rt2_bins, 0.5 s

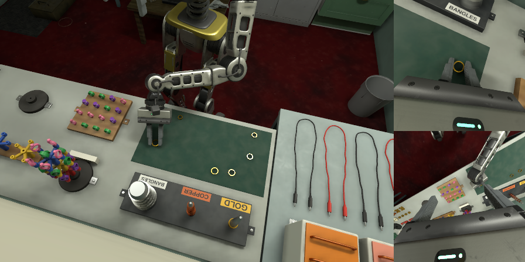R 402 35 401, 0 0 -100, 0 100 0, 110. L 562 177 16, 63 33 -71, 46 -89 0, 25. Base. Camera 799 484 759, -42 -24 -88, -51 86 1

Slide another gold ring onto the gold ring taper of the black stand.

0 128 128 128 128 128 128 0 137 159 160 128 128 131 255 128 128 128
